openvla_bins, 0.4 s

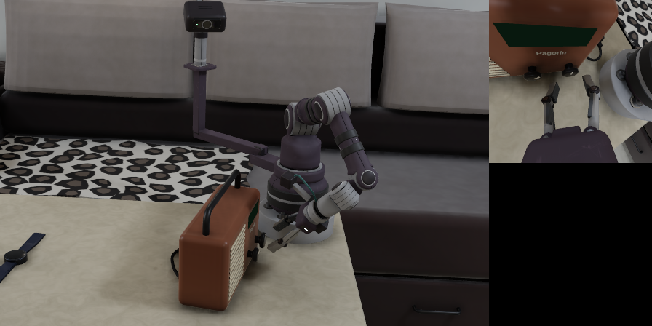R 66 144 1369, -61 45 66, 23 -69 69, 42. Camera 667, 4 -94 -35

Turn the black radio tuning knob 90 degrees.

127 128 128 130 129 127 117
